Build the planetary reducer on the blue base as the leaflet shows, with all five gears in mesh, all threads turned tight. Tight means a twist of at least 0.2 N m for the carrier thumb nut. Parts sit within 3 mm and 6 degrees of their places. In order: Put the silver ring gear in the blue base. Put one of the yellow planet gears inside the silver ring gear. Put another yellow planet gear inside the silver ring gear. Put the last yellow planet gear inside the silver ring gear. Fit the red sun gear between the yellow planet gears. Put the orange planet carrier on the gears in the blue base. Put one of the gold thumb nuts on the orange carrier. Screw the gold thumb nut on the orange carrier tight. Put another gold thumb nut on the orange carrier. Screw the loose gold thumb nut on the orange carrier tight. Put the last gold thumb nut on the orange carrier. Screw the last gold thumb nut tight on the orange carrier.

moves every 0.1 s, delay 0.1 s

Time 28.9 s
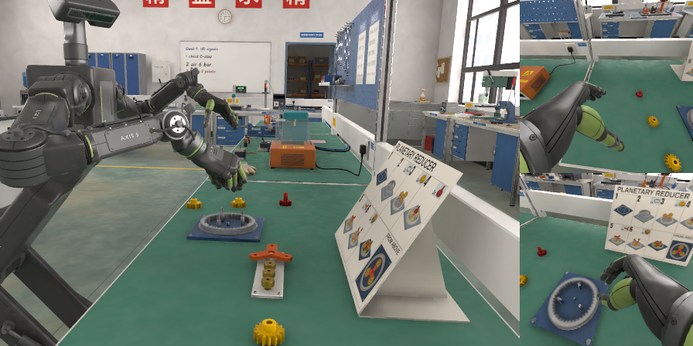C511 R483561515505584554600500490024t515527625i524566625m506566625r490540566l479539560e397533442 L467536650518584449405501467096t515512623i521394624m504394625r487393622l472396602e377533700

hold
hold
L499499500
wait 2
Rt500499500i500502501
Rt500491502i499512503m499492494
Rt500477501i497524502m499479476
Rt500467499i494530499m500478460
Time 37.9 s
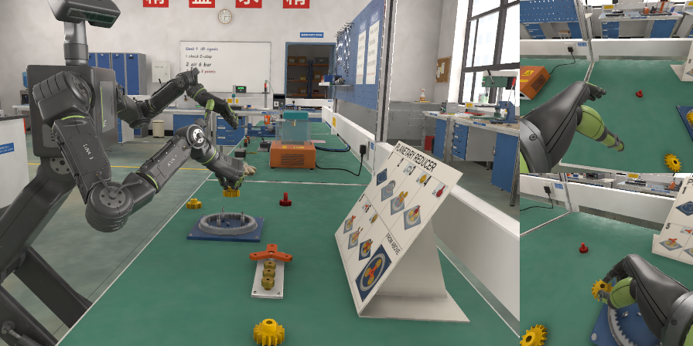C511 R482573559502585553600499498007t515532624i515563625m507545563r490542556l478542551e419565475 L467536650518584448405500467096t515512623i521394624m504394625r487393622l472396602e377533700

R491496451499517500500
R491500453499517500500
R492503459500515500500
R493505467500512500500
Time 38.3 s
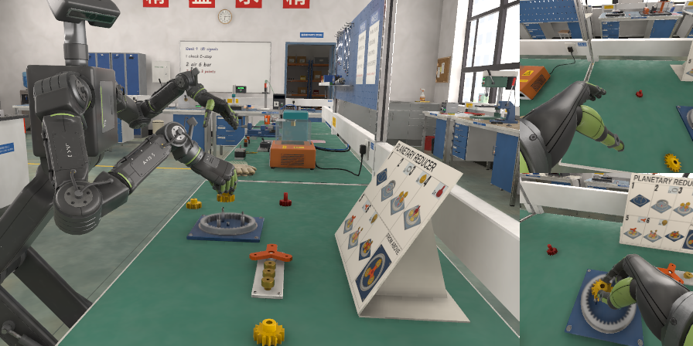C511 R479572541513585551597499476007t515532624i515563625m507545563r490542556l478542551e410563466 L467536650518584448405500467096t515512623i521394624m504394625r487393622l472396602e377533700

R495505475499509500500
R497504482499506501500e489493490
R498503490500503501500e494495493
R499502496500502500500e497498496
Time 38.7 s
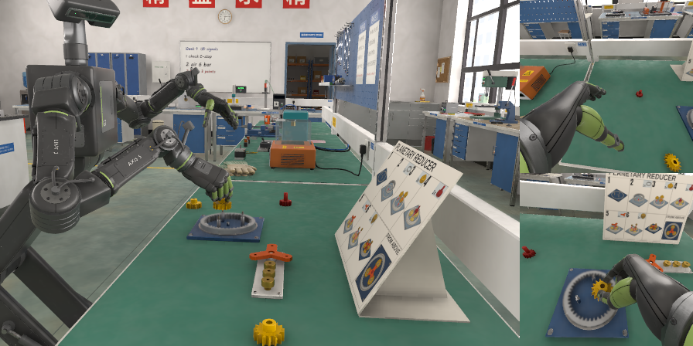C511 R478574531519585549593500464007t515532624i515563625m507545563r490542556l478542551e402560459 L467535650518584448405500467096t515512623i521394624m504394625r487393622l472396602e377533700

R499501498e498500499
R500500499
R500501500
hold
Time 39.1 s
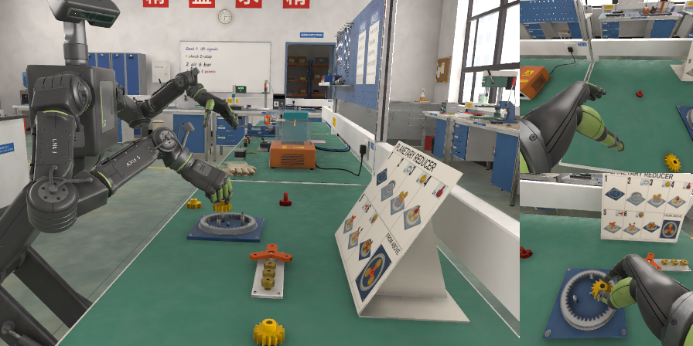C511 R478575531520585548593499463007t515532624i515563625m507545563r490542556l478542551e401560459 L467535650518584449405500467096t515512623i521394624m504394625r487393622l472396602e377533700

hold
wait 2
R498500499
R498501499
R497501499501499500500
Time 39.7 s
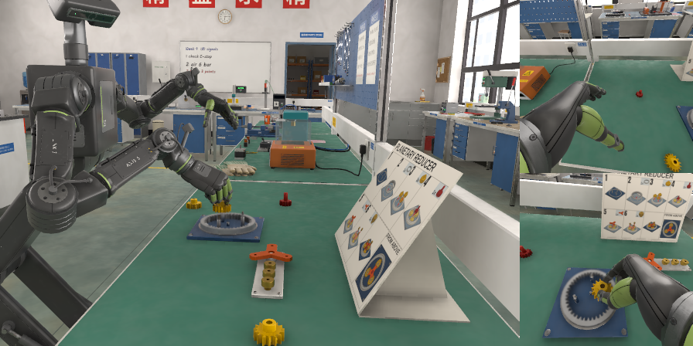C511 R478575531520585548593499463007t515532624i515563625m507545563r490542556l478542551e401560459 L467536650518584449405500467096t515512623i521394624m504394625r487393622l472396602e377533700

R495502498
R495504498501499499500
R496506499
R497508499
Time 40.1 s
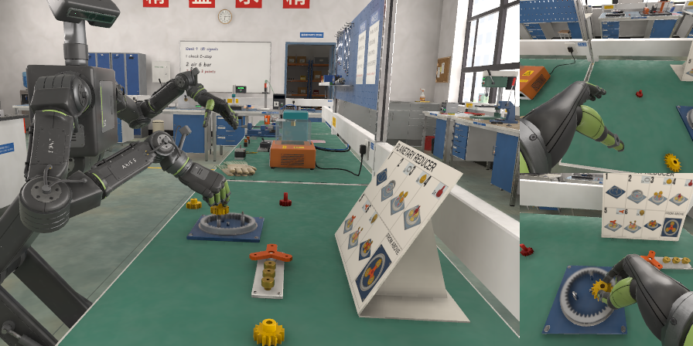C511 R476577530520585550593499464007t515532624i515563625m507545563r490542556l478542551e397559457 L467535650518584449405500467096t515512623i521394624m504394625r487393622l472396602e377533700

R498510499
R499511499
R500511499
R500509500
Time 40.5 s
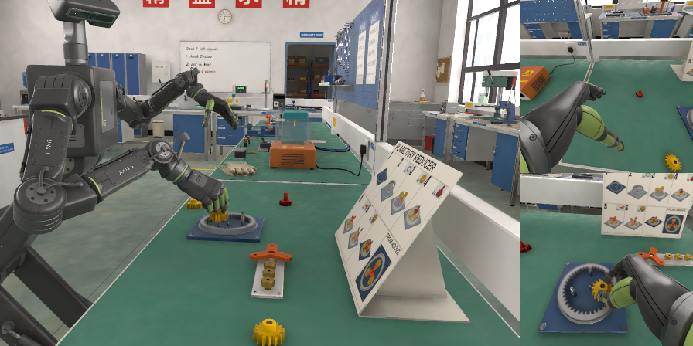C511 R476582530520585550593499464007t515532624i515563625m507545563r490542556l478542551e395560457 L467535650518584449405500467096t515512623i521394624m504394625r487393622l472396602e377533700

R499508500
R499509500
R500509500
R500508499
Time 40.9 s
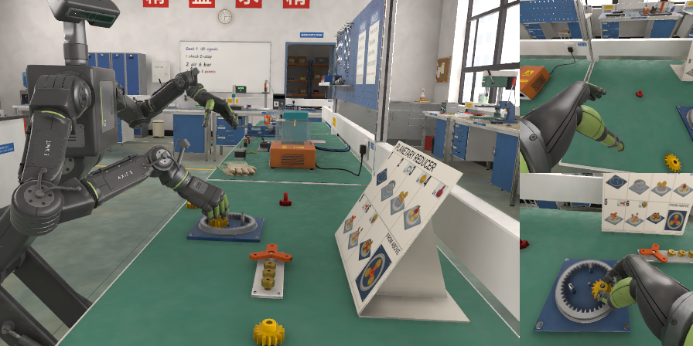C511 R476586530520585550593499464007t515532624i515563625m507545563r490542556l478542551e393561458 L467535650518584449405500467096t515512623i521394624m504394625r487393622l472396602e377533700

R499507499
R499505500
R500503500
hold
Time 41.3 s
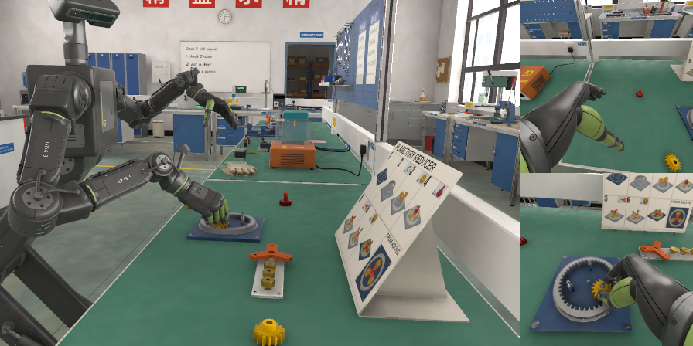C511 R476589530520584550593499464007t516532624i515563625m507545563r490542556l478542551e392562459 L467535650518584449405500467096t515512623i521394624m504394625r487393622l472396602e377533700

hold
Rt501512497i502487496r500501500
Rt500504499i501495499r500501500
Rt500499500i500501500r500499500
Rt500497500i500503500r500499500
Rt500495500i500505500
Rt499494500i499506500m500499505r500499504l500499504
Ri499506500m500499506l500499503
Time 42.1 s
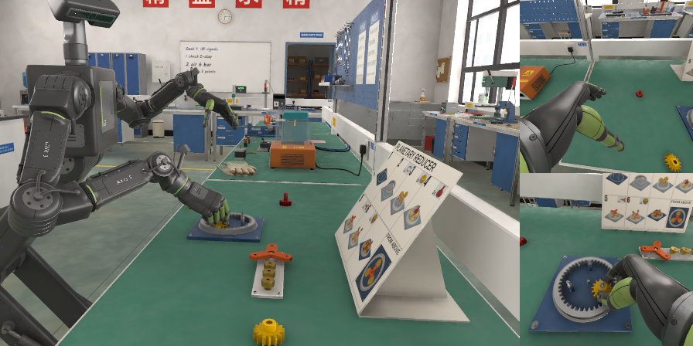C511 R476589530520585550593499464011t516529624i516565625m507545563r490542556l478542551e392562459 L467535650518584449405500467096t515512623i521394624m504394625r487393622l472396602e377533700

Ri499502500m500500506r500499507l501498506
Ri500499500m500501504r500499505l500500503
Rm500501504r500500504l500500503
Rm500500502r500500502l500500502
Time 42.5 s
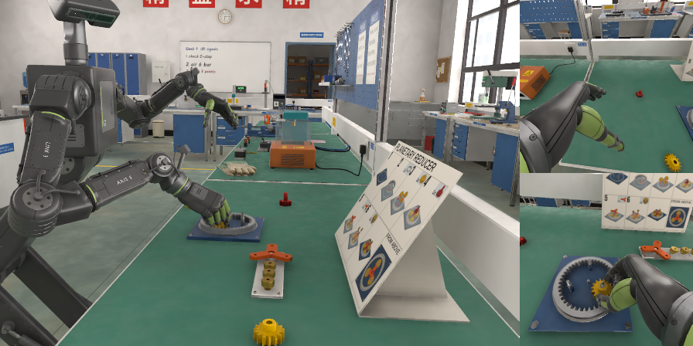C511 R476589530520585550593499464018t515524624i515571626m507544569r490540563l478540556e392562459 L467535650518584449405500467096t515512623i521394624m504394625r487393622l472396602e377533700

Rm500500502r500500502
Rm500500502
Rl500500501
hold
Rm500499501
R500500500l501499501
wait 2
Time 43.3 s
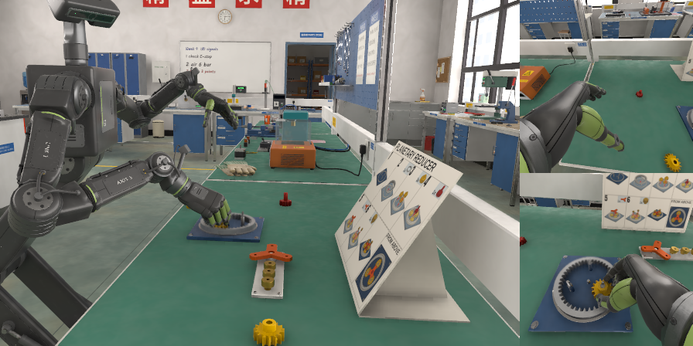C511 R476589530520585550593499464017t515524624i515569626m507544574r490540566l479539560e392562459 L467535650518584449405500467096t515512623i521394624m504394625r487393622l472396602e377533700

hold
R499495500
R499489500
R499481502500499500500
R498477506500497500500t500498500i500502500
